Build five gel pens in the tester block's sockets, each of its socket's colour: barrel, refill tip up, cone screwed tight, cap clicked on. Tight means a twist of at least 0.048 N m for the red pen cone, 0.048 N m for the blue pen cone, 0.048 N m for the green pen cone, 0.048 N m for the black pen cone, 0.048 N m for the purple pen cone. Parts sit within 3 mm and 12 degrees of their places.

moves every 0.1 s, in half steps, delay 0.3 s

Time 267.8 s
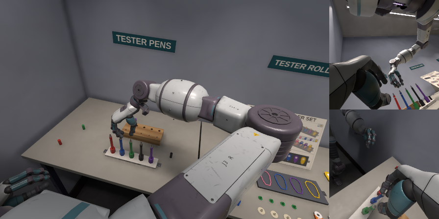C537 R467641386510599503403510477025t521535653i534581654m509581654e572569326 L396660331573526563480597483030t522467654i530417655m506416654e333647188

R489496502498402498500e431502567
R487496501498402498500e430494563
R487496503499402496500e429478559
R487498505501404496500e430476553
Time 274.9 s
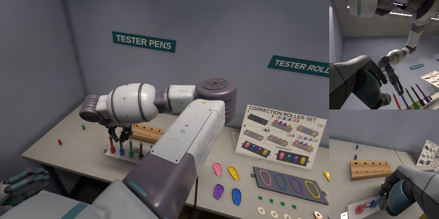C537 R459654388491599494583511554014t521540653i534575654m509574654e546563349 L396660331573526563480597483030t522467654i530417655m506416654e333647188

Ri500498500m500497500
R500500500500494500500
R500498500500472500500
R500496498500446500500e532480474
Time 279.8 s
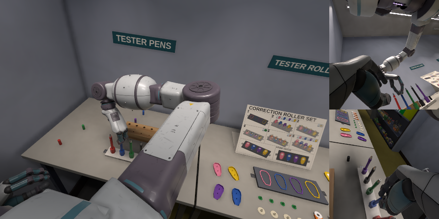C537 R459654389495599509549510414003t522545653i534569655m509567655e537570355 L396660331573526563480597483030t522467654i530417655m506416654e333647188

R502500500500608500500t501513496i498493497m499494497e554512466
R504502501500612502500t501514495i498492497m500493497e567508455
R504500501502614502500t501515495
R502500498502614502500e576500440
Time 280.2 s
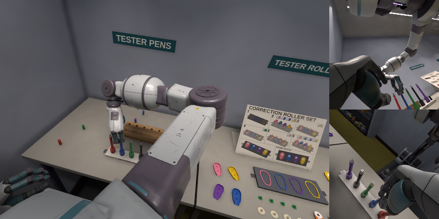C537 R459654389502599510488510401002t522545653i534569654m508566654e545573351 L396660331573526563480597483030t522467654i530417655m506416654e333647188

R502500498500610502500e572488437
R502500500502606502500e566480436
R502500500502598502500e557472440
R500500498501586504500
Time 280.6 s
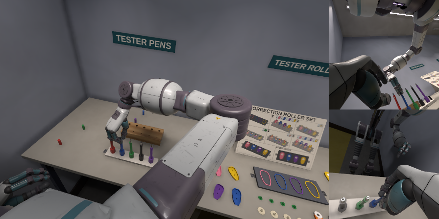C537 R460654388510599505418511444002t522546652i534569654m509566654e559572339 L396660331573526563480597483030t522467654i530417655m506416654e333647188

R500500498502578502500e533462460
R500500498502572502500
R500498498504566503500e511450476
R500500498502562500500
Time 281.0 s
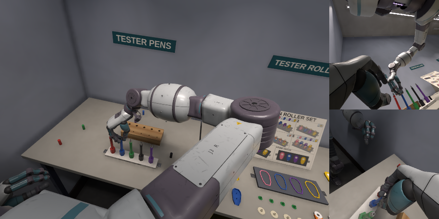C537 R460654388511599498401511508002t522546652i534569654m509566654e568565330 L396660331573526563480597483030t522467654i530417655m506416654e333647188

R500500498502558500500e504478489
R498500500502558500500
R500498500502560500500
R500498500502560500500
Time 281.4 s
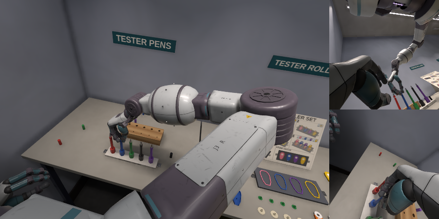C537 R460654388509599493416511553002t522546652i534569654m509566654e570557326 L396660331573526563480597483030t522467654i530417655m506416654e333647188

R498500498502560500500
R498500500500566498500e490516516
R498500500500576498500
R498500500502584498500e465514540
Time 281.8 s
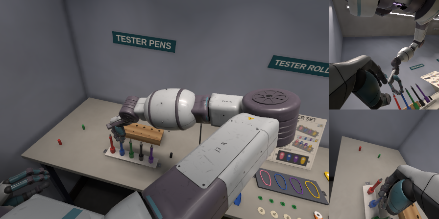C537 R460654387504599490447511584002t522546652i534569654m509566654e570559326 L396660331573526563480597483030t522467654i530417655m506416654e333647188

R498500500500592498500
R496498501500600498500e435510566
R496502499501606496500
R496500501501608496500e422518572
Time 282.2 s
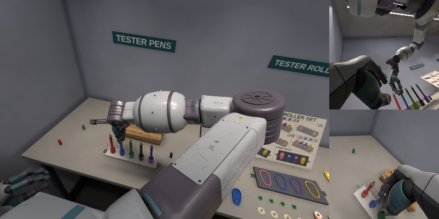C537 R460653387498599489507511599002t521546652i534569654m509566654e564562333 L396659331573526563480597483030t522467654i530417655m506416654e333647188

R498500500499590496500
R498500500499566496500t501511497i499493498m499494497e451512539
R498500500498536498500t500504499i499497499m500498499
R498500500498512498500t500499500i499500500m500501500
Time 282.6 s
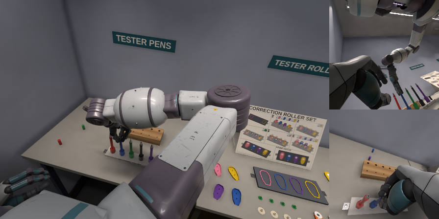C537 R459654388491599493573512567002t522546652i534569654m509566654e551566346 L396660331573526563480597483030t522467654i530417655m506416654e333647188

R500500498i500501500
Ri500501500m500501500
Rt500500499
Rt500498500i500503500m500503500
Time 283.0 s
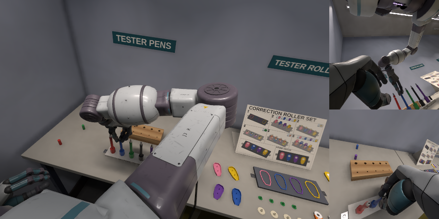C537 R459654388490599494583511554005t521544653i534570655m509568655e547567349 L396660331573526563480597483030t522467654i530417655m506416654e333647188

Rt500493500i500507499m500508499
Rt500492500i500510499m500513499
Rt500494500i499509499m500513499
Rt500498500i499504500m500506500
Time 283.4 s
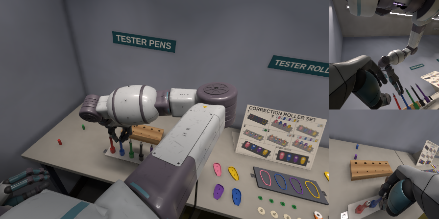C537 R459654388491599494583511554011t521541653i534574655m509571654e547567349 L396660331573526563480597483030t522467654i530417655m506416654e333647188

Rt500500501i500499501m500499501
Rt500501501
R500498500500484500500
R500498500500460500500i500499500m500499500
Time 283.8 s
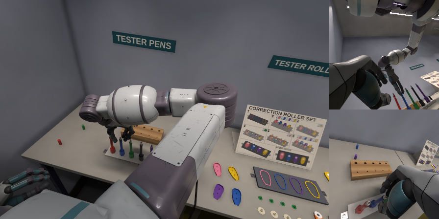C537 R459654388491599494583511554025t521536653i533581654m509582654e547567349 L396660331573526563480597483030t522467654i530417655m506416654e333647188

R502496498500430500500e544478464
R502494498500404500500
R502490498502394502500e573478432
R504492499502394502500e572480427
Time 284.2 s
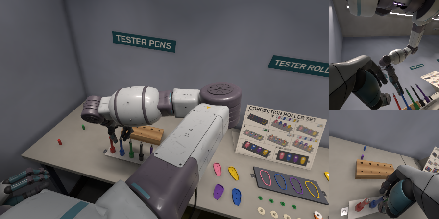C537 R459653388493599491564511576022t521537653i534580655m509580655e552565345 L396660331573526563480597483030t522467654i530417655m506416654e333647188

R504494499500402502500e563486433
R502496500500412502500
R502496502499418504500e538488455
R502496502499424504500
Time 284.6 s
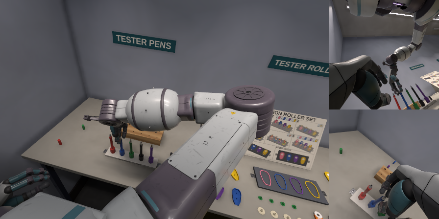C537 R460652387502599489492511599022t521537653i534579655m509580655e565560332 L396659331573526563480597483030t522467654i530417655m506416654e333647188

R502496502499434504500e508466481
R502498500499440504500
R500498502500442502500e499478496
R502500500500442502500
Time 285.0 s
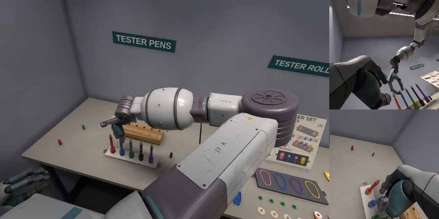C537 R460651387507599491440511579022t521537653i534579655m509580655e570556326 L396660331573526563480597483030t522467654i530417655m506416654e333647188

R500498502500442502500e497500505
R500504500498442502500
R500500502498442500500
R502498502498436500500e492546521
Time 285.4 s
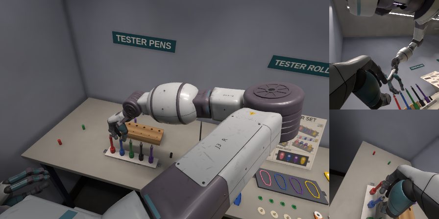C537 R460651387509599496412510545022t521537653i534579655m509580655e569553326 L396660331573526563480597483030t522467654i530417655m506416654e333647188

R500502502498430500500
R500502502498424500500e477542534
R500502500498414500500
R498502502498402500500e450532555
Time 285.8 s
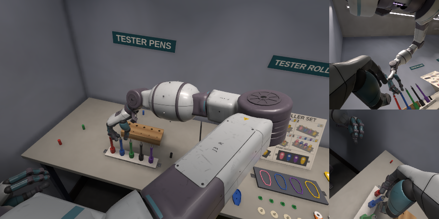C537 R460651388510599501401510499022t521537653i534579655m509580655e568563330 L396660331573526563480597483030t522467654i530417655m506416654e333647188

R496508501498394500500e436524564
R496504501498390498500e427512565
R498506500499388496500e424506562
R498506502501388496500e425498556
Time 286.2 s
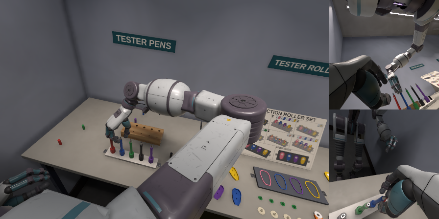C537 R460651388506600508426510434022t521537653i534579655m509580655e558570340 L396660331573526563480597483030t522467654i530417655m506416654e333647188

R498508502501388496500e431494549
R498506500501388496500t500502500i500498500m500499500e438488540
R498504500499406496500t500505500i500495500m500495500
R498502500501430496500t500506500i500494500e468488518
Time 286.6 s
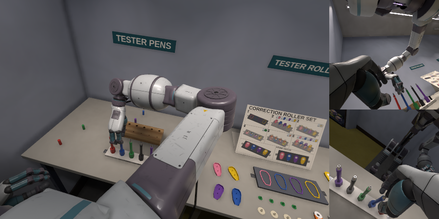C537 R459653389498599511501511401022t521537653i534579655m509580655e544571351 L396660331573526563480597483030t522467654i530417655m506416654e333647188

R500502500501460496500t500505500i500494500m500495500
R502502500t500505500i500494500m500495500
R502502500500498498500t500505500i500494500m500495500
Rt500505500i500494500m500495500
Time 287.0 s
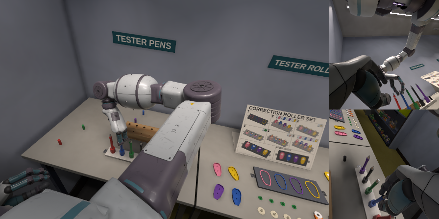C537 R459653389494599508552511415011t521542654i534573655m509575655e537569355 L396659331573526563480597483030t522467654i530417655m506416654e333647188

Rt500503499i500498499m500499499
R498500500500502500500t501509497i499496498m499496498
R500502500500520500500t502515494i498494497m499494496
R500502500500542500500t502517494i498493497m499492496e514506493
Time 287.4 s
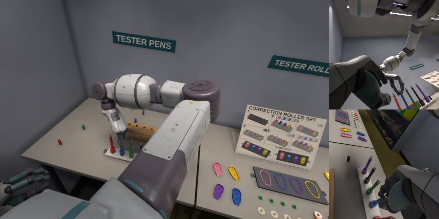C537 R459654389494599508553510416005t521545654i534568655m509571655e537569356 L396660331573526563480597483030t522467654i530417655m506416654e333647188

R502500500500572500500i498492497
R504500501500598500500t501515495e545512472
R504500501500610500500
R504500501500612502500i498492497e567508455
